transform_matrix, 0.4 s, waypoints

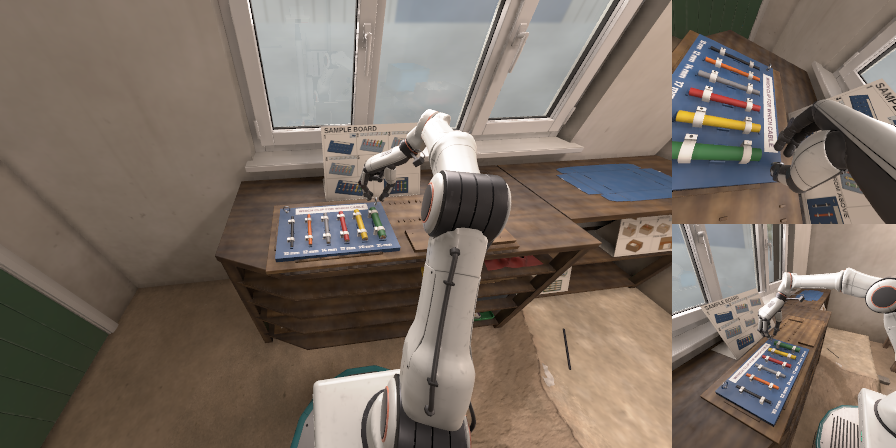R 701 -89 91, 1 -1 -100, 47 88 -1, 23, tips 21 44 177, 34 89 178, 9 89 178, -14 57 93, -30 55 85. Base. Head -7 42. Camera 25 146 578, 74 -9 -67, -12 -99 0
matrix: -0.884 0.468 0.009 0.701 0.468 0.884 -0.013 -0.089 -0.014 -0.007 -1.000 0.091; gripper: 0.023; thumb: 0.021 0.044 0.177; index: 0.034 0.089 0.178; middle: 0.009 0.089 0.178; ring: -0.014 0.057 0.093; little: -0.030 0.055 0.085
base: 0.000 0.000 0.000
head: -0.122 0.733

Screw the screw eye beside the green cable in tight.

matrix: -0.948 0.318 -0.009 0.700 0.318 0.948 -0.001 -0.090 0.008 -0.004 -1.000 0.070; gripper: 0.024; little: -0.030 0.056 0.085
head: -0.122 0.732
